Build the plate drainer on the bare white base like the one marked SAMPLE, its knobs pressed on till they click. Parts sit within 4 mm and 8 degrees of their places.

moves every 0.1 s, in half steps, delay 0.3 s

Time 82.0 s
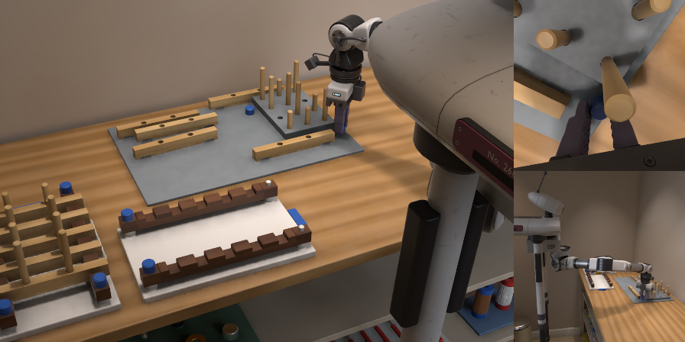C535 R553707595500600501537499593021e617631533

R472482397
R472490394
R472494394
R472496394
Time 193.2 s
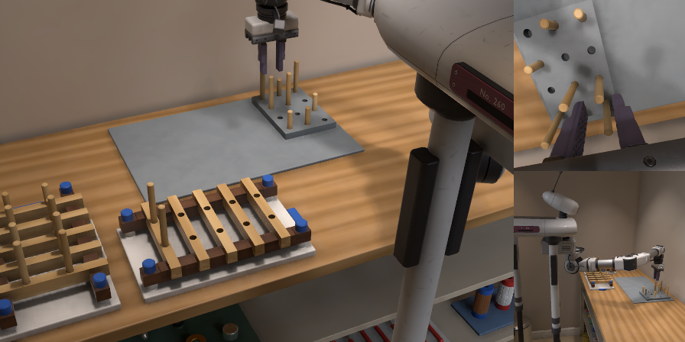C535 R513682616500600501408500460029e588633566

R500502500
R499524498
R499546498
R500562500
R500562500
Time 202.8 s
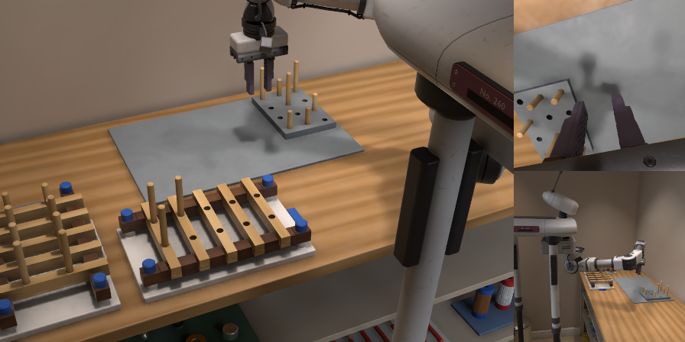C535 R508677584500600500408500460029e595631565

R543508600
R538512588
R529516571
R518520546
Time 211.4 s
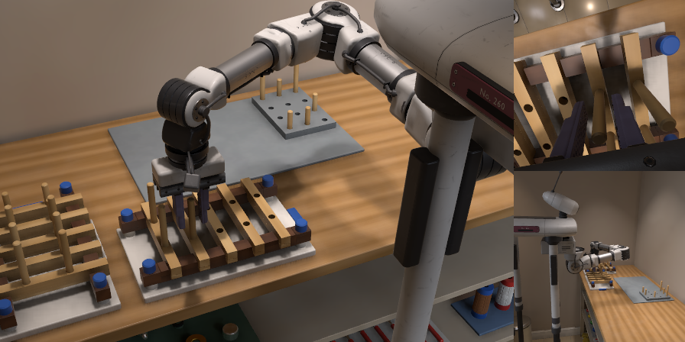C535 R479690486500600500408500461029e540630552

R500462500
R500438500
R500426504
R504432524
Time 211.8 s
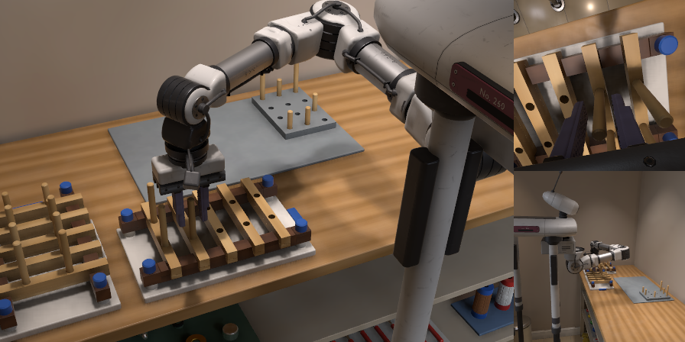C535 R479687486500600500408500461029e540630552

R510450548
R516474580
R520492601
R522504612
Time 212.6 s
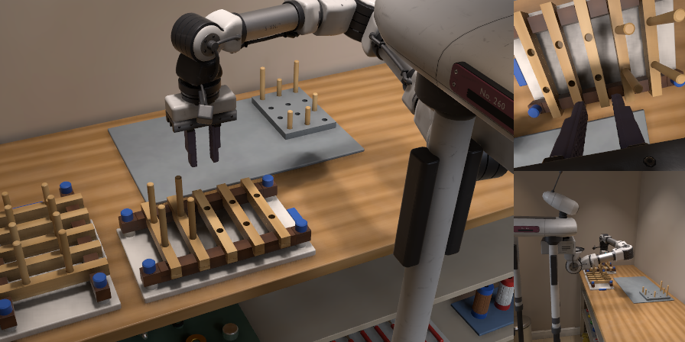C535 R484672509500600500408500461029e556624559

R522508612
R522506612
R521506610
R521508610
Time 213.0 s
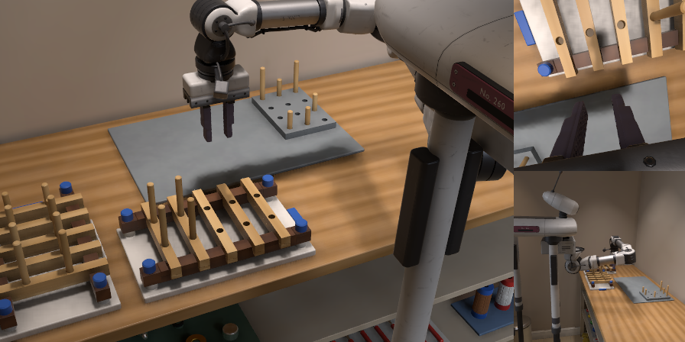C535 R489674535500600500408500460029e574628564

R522508612
R524506611
R524506611
R521508610
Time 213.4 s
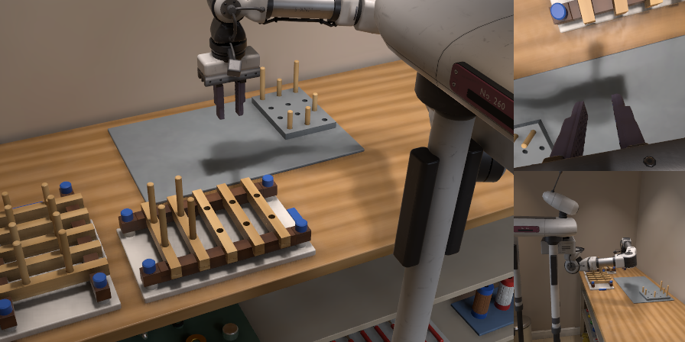C535 R493675555500600500408500460029e581630565

R522508612
R522508612
R522506612
R521506610
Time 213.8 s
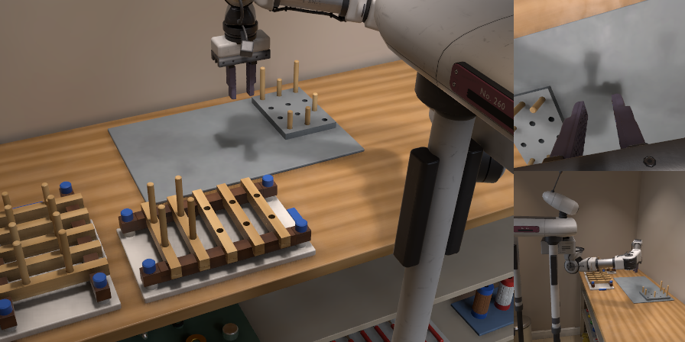C535 R498676578500600500408500460029e586632566

R521506610
R521508610
R520508608
R517510596
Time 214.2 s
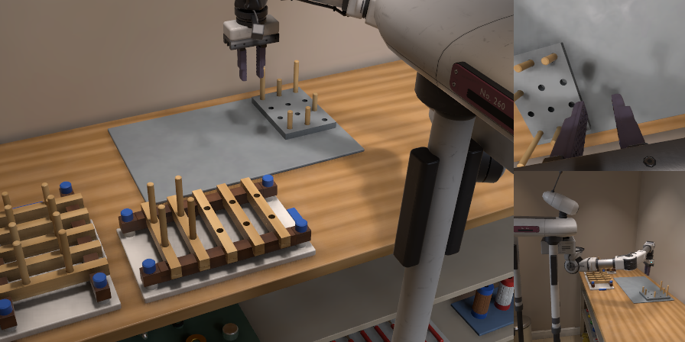C535 R503678601500600500408500460029e585633566

R515514578
R509518551
R503520527
R499512510
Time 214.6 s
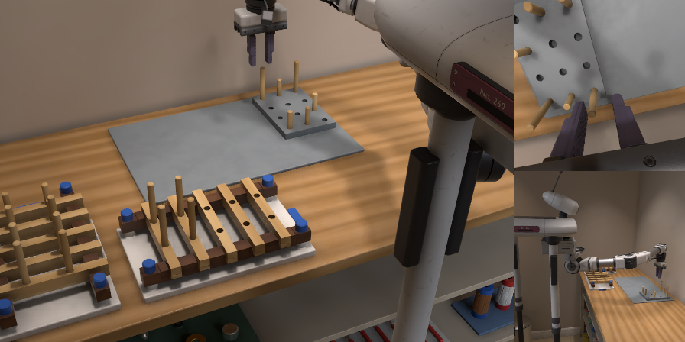C535 R507680622500600500408500460029e578634566

hold
hold
hold
R497524499
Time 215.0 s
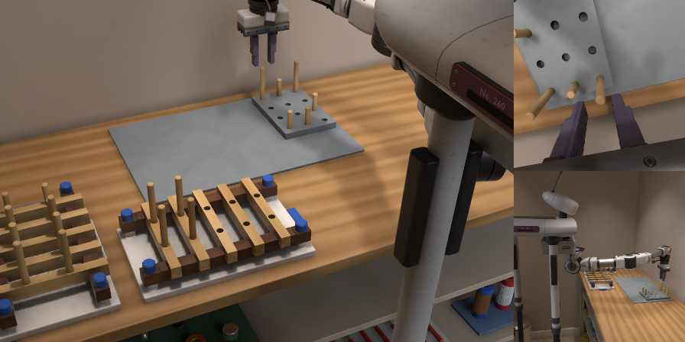C535 R509683628500600500408500460029e573635565

R497548499
R499566498
R500564500
R500550500
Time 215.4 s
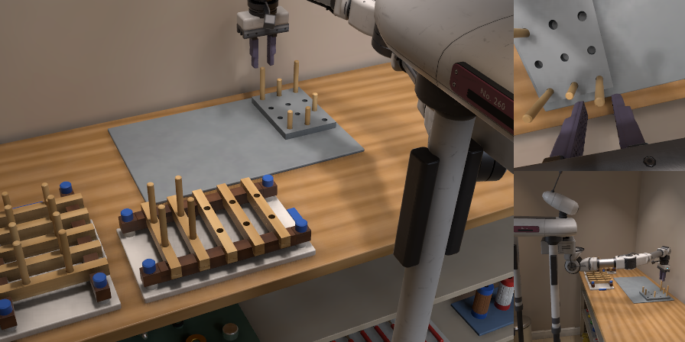C535 R508686628500600501408500461029e573636565

R500530500
R500514500
hold
hold
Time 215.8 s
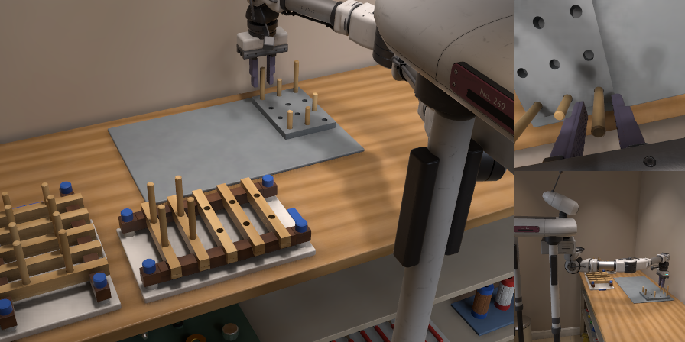C535 R508697628500600501408500461029e574642566

R500498500500500500471
hold
hold
hold
hold
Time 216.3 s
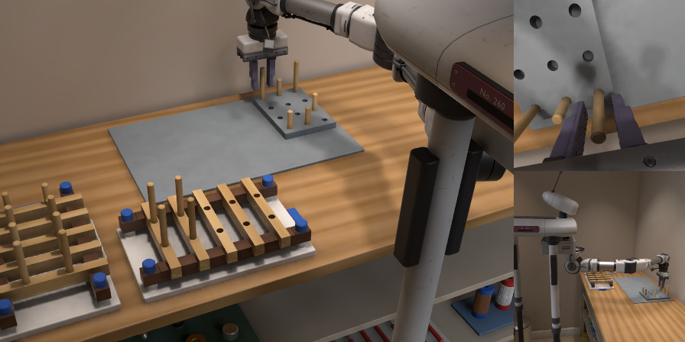C535 R508698628500600501408500461028e574643566

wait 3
R500492500
R500484500
R500472500
R500464496
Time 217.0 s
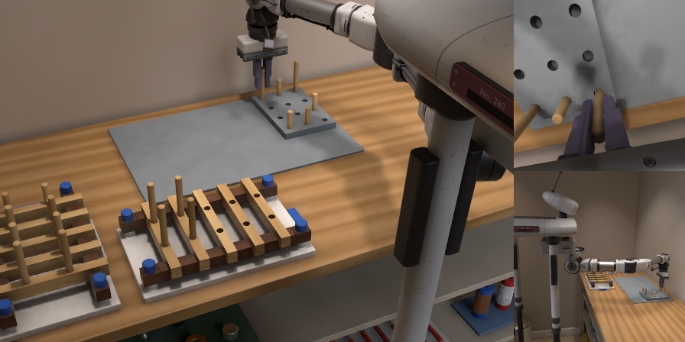C535 R508698628500600501408500461011e574643566

R495456474
R490454447
R483464418e547492503
R480478399
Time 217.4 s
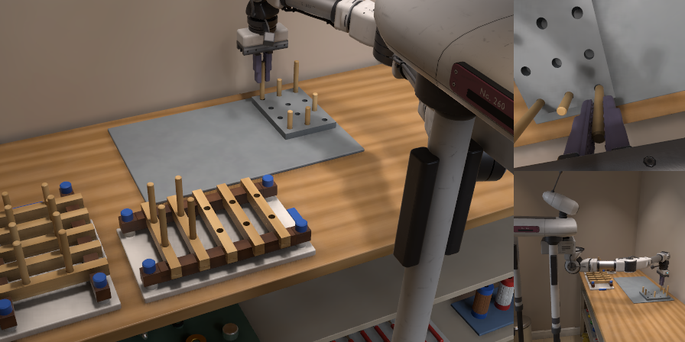C535 R508693627500600501408500461011e574640566

R478488388
R478492385
R477494384
R477494384
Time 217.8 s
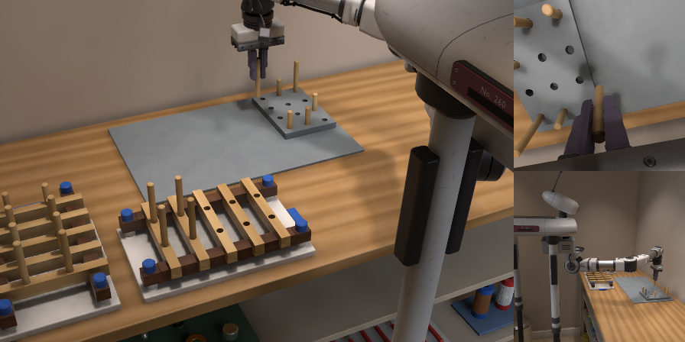C535 R505685612500600501408500461011e583638566

R476492385
R477492386
R476492385
R476494385
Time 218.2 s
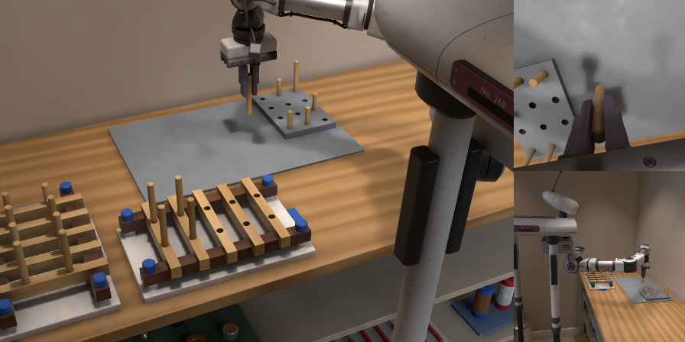C535 R500684589500600501408500461011e587637567

R477492386
R478492388
R477492386
R477492386
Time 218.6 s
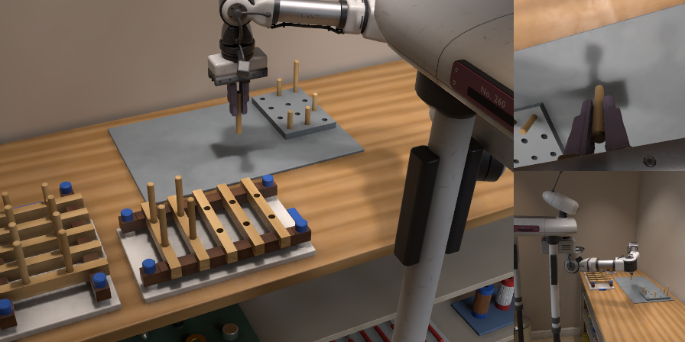C535 R495683565500600501408500461011e585636566

R477492386
R477492386
R478494385
R479496390
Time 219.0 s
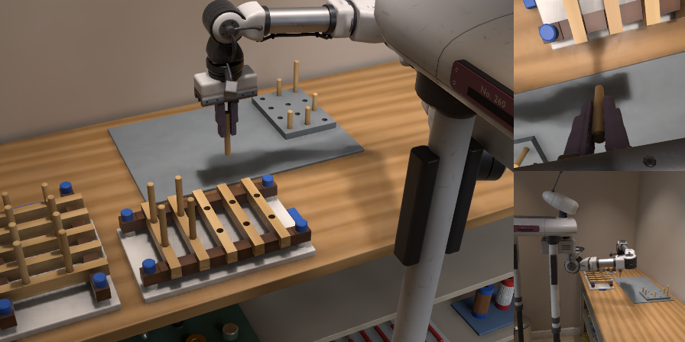C535 R491681542500600501408500461011e577633566

R480504403
R484512420
R490520447
R495522474
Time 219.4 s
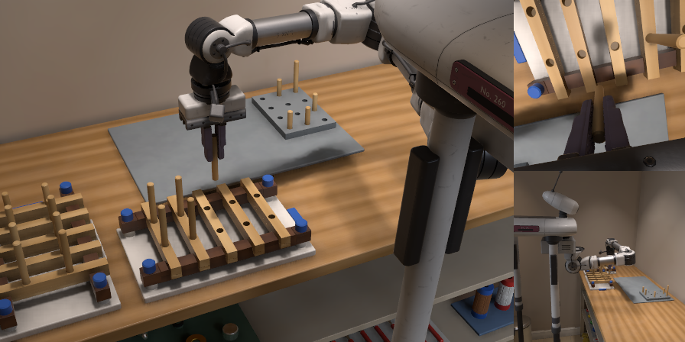C535 R486680519500600501408500461011e564630563

R498514494
R500506500
hold
hold
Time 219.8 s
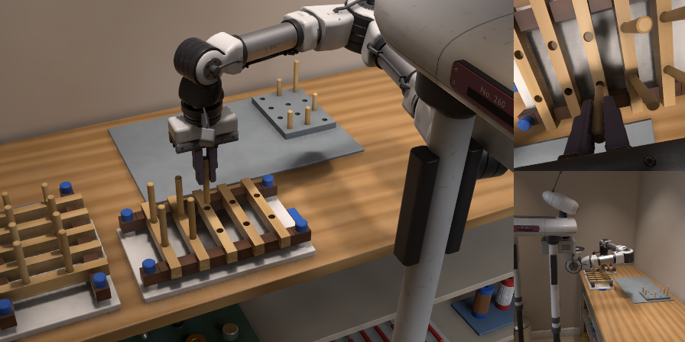C535 R483683507500600501408500460011e556631560

R500504500
R498510501
R498514501
R500516500
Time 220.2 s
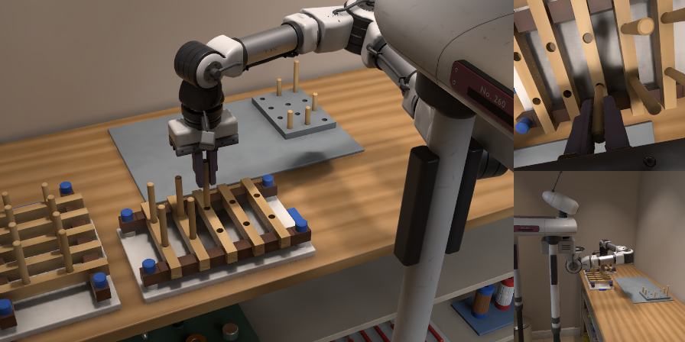C535 R483684507500600500408500461011e556631560

R500518500
R500518500
R500514500
R500510500
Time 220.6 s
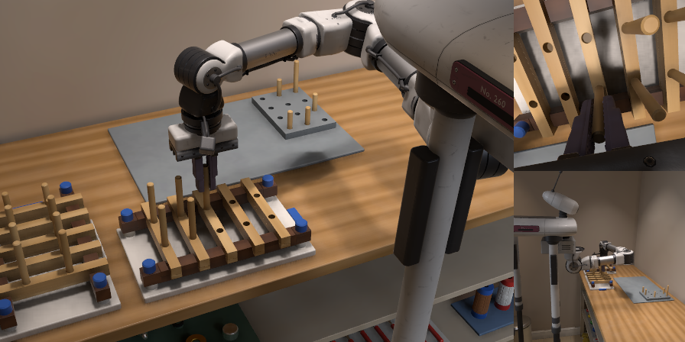C535 R483687507500600500408500460011e556633560

hold
R500502500
hold
hold
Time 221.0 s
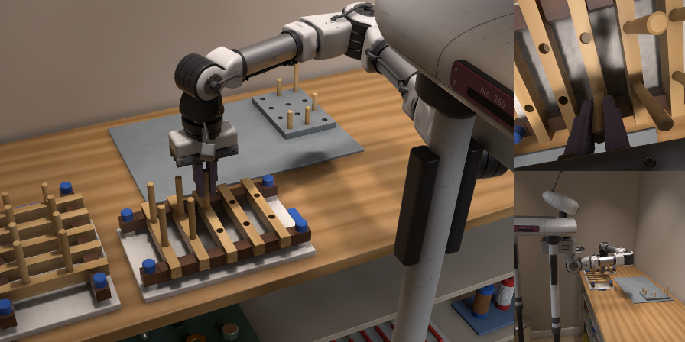C535 R483690507500600500408500461011e556634561

R500502500500500500518
hold
hold
hold
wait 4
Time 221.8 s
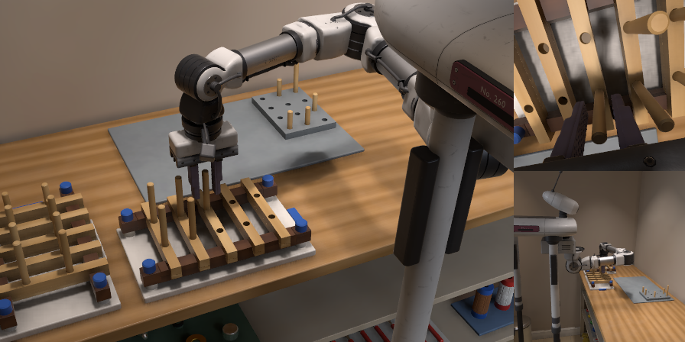C535 R483690507500600500408500461029e556634561

R500482500
R500462500e502488499
R500438500e500478496
R502426503
R509432525500502500500
R518450550
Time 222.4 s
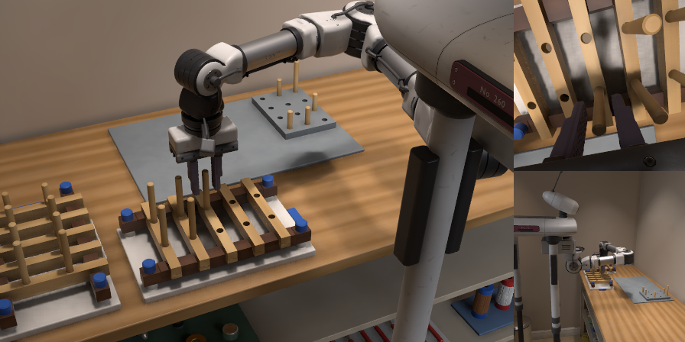C535 R483686507500600500408500460029e556633560

R528474580500504500500
R533494600500506500500
R537504612500506500500
R537508612500506500500
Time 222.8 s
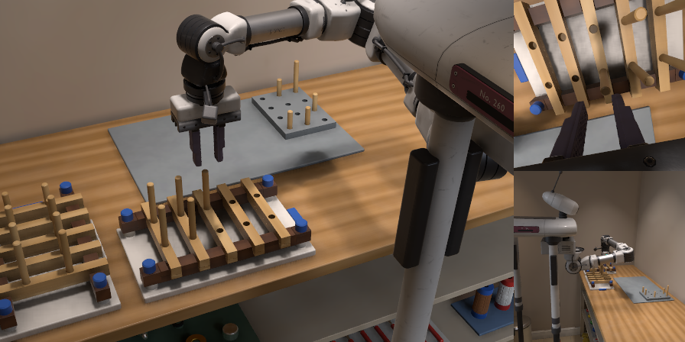C535 R485673511499600500408500461029e560628561

R538508611502506499500
R538508611502506499500e572486504
R538508611502506499500e567478500
R538508611500508500500e557492499
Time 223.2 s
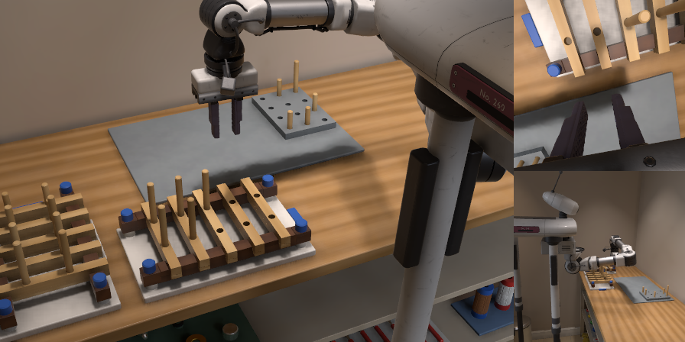C535 R492673533499600500406499465029e576630565

R537508609500508500500
R538508611500508500500
R538506611502506499500
R538508611502506499500
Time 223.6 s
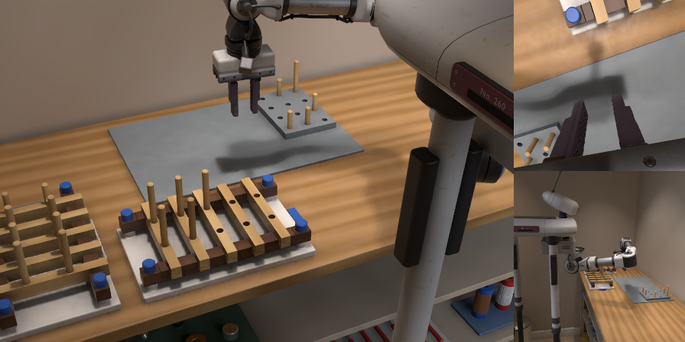C535 R501674556500600500405500470029e590628565

R536508610502508499500
R538508611500508500500
R537508609501506502500
R538508611503506501500
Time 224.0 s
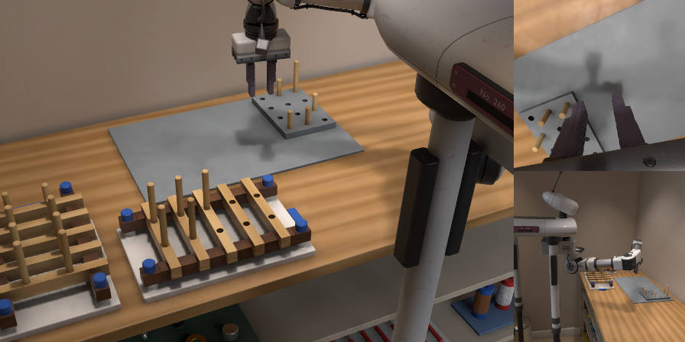C535 R509676579500600500403500474029e597630565

R536508610502506499500
R536508610500506500500
R536508610501506502500
R537508609503506501500
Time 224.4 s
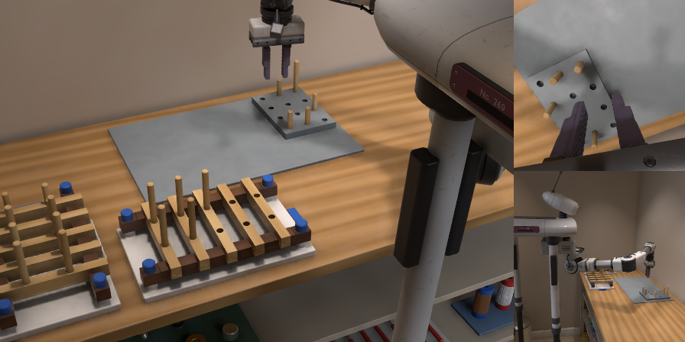C535 R517677602500600500402500479029e598632565

R531510596502506499500
R526516581
R516520554502502499500
R507520529
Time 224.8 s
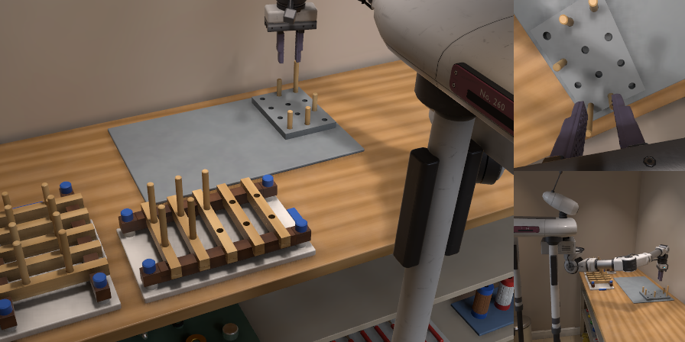C535 R525679625499600500401499483029e592633566

R501512509
hold
hold
R498500501
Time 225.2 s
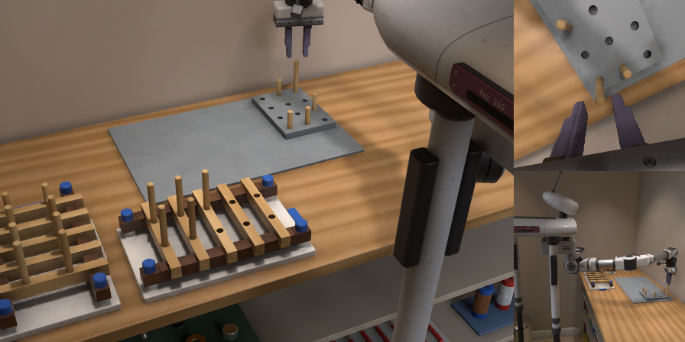C535 R529682637500600500401500485029e584635566

hold
hold
R500524500
R498548501
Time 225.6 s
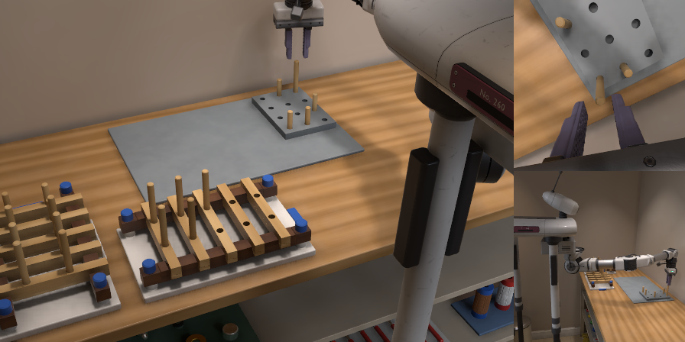C535 R529683637500600501401500485029e584635566

R500564500
R500562500
R500548500
R500530500
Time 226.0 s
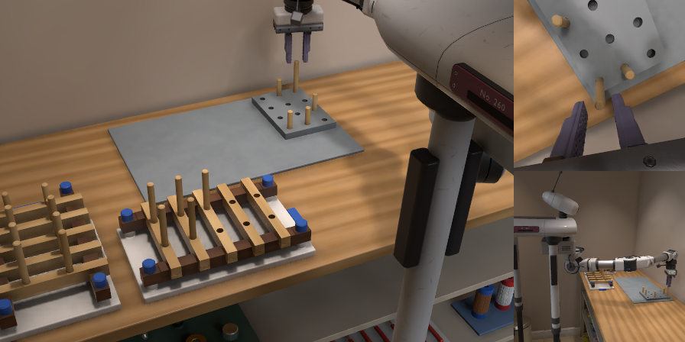C535 R529687637500600501401500485029e585637566

R500512500
hold
R500500500
R500500500500502500471
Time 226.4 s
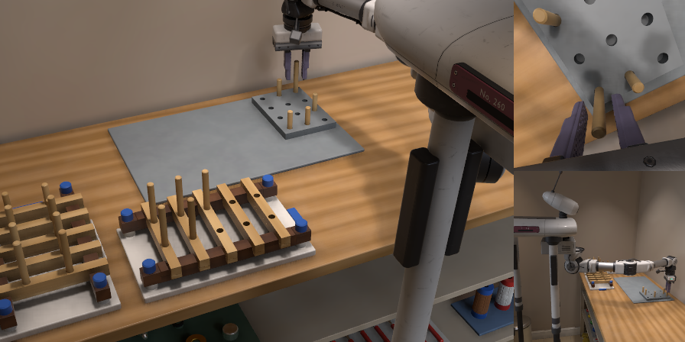C535 R529697637500600501401500485029e585642567

hold
hold
hold
hold
hold
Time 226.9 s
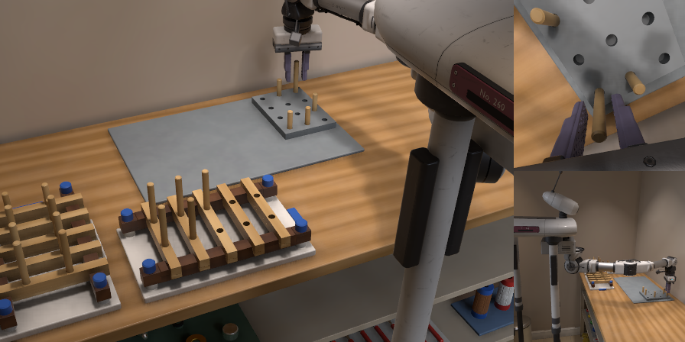C535 R529698637500600501401500486022e585642567

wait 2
R500492500
R500484500
R500472500
R498462497
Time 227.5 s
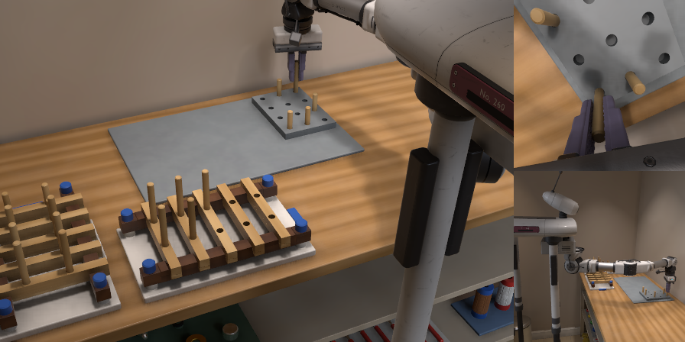C535 R529698637500600501401500486011e585642567

R495442484
R492426465
R485432436
R479450411
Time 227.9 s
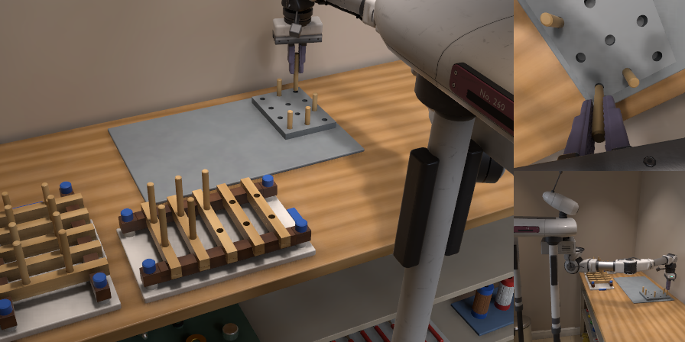C535 R528691637500600501401500486011e585640567

R474472398
R473486391
R472494390
R472498390
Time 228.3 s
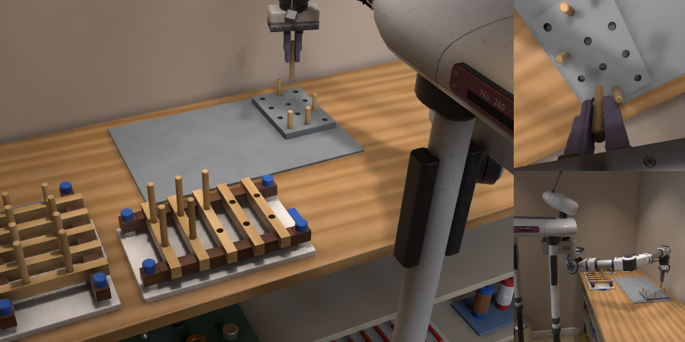C535 R525679623500600502401501486011e593633566

R472502390
R471502388e513506499
R471502388
R472502390
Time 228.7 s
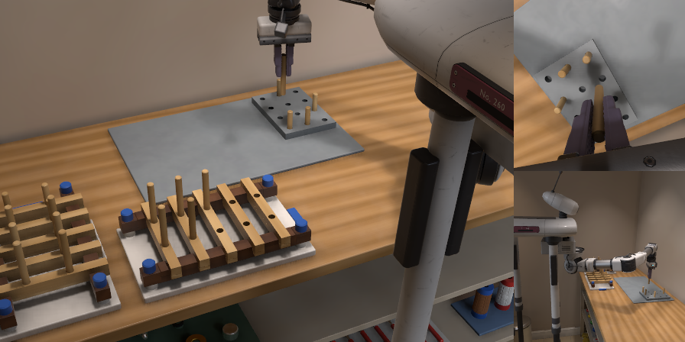C535 R519678600500600502401501486011e601631565

R470500391
R470500391
R472500390
R472500390
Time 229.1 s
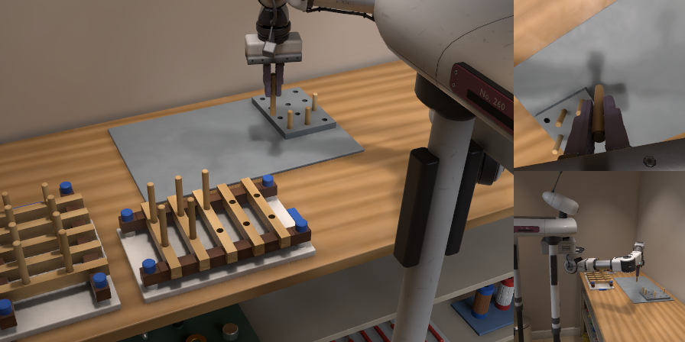C535 R513678577500600501401501486011e602631565

R473500391
R473502391
R471502393
R470500391
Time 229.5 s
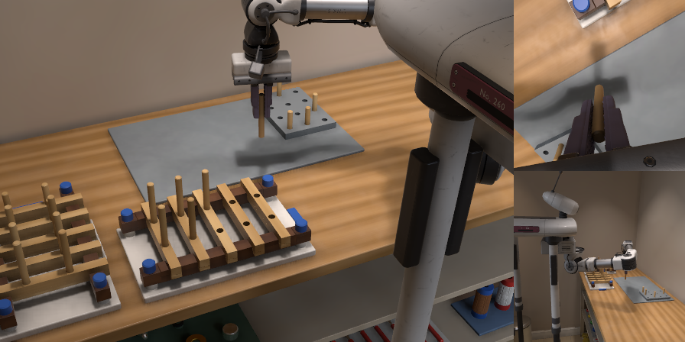C535 R507678555500600501401500486011e597630565

R472498390
R473500391
R473500391
R473500391
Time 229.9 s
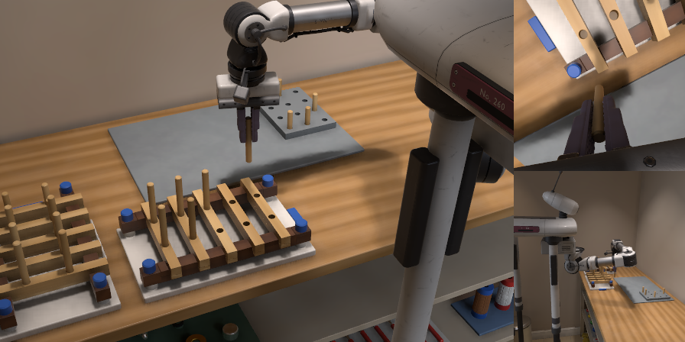C535 R501679532500600501401501486011e586627565

R473500391
R472504394
R475512406
R480520425
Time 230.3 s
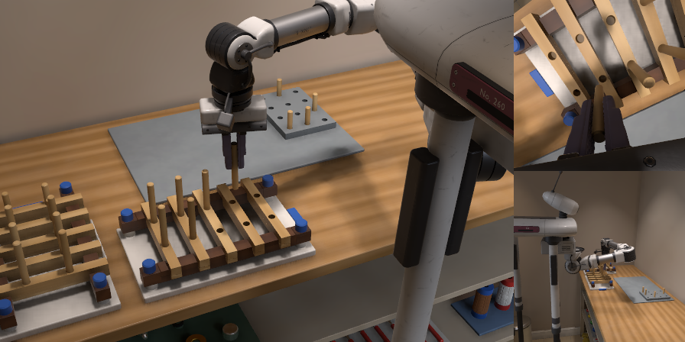C535 R495678510500600501401501486011e571624563

R490524454
R493522478
R498514494
hold
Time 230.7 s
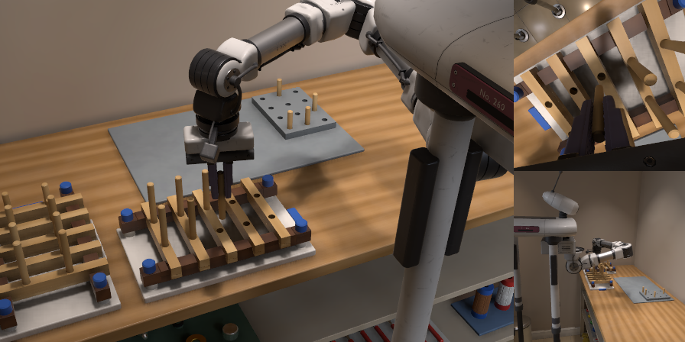C535 R491681492500600501401501486011e554622557

hold
hold
R499504503
R499510503
R498514501
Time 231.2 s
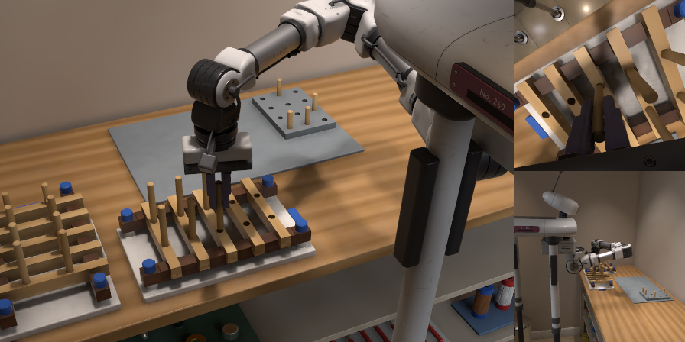C535 R490684490500600501401500486011e551623557

R500516500
R500518500
R500518500
R500514500
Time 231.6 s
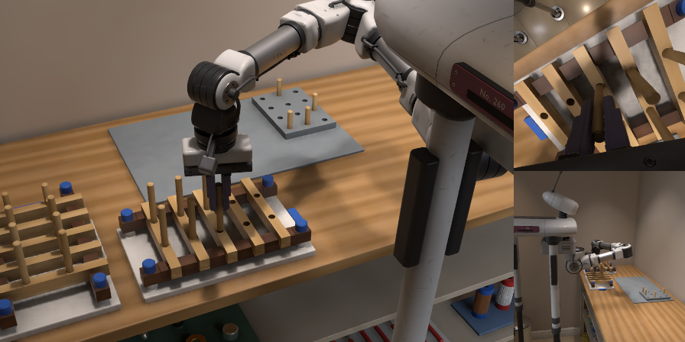C535 R490685491500600501401500486011e551624557

R500510500
R500506500
hold
hold
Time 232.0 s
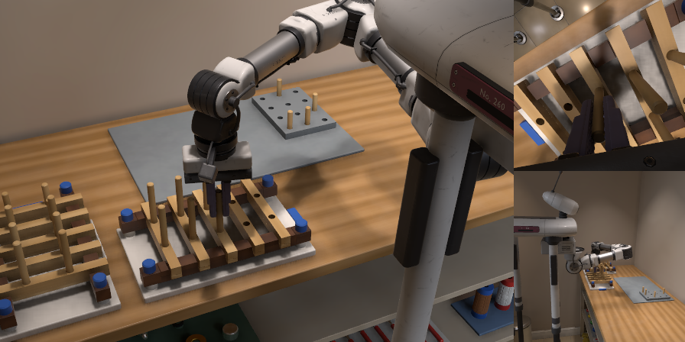C535 R490689491500600500401500486011e551625557

hold
R500502500500500500518
hold
hold
hold
